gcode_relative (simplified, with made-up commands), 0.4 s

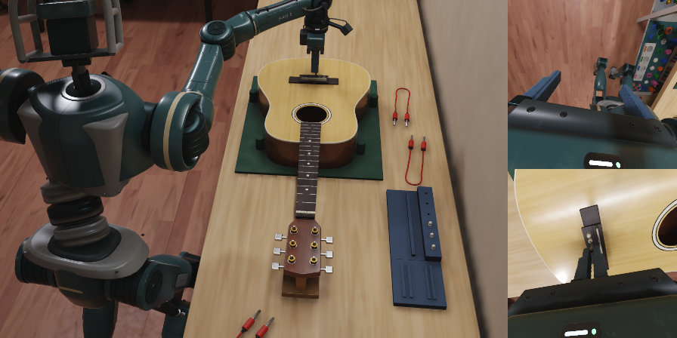R 559 -419 139, 0 0 -100, -98 -18 0, 6. L 308 281 344, 0 0 -100, 0 -100 0, 110. Base. Camera -1027 -720 1119, 73 23 -65, 28 -96 -2

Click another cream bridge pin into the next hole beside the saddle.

T1 G91 G1 X0.0 Y0.7 Z-5.0 A0.0 B0.0 C0.0 S0.0
